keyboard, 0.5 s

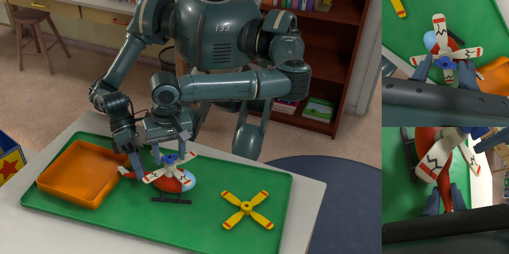R -152 788 761, 35 64 -68, -6 -71 -70, 23. L -73 713 750, -1 100 1, -96 -1 -27, 52. Base. Camera 848, -2 64 77, 100 3 0

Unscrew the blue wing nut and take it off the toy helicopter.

R> x5 L> w1 k1 e51
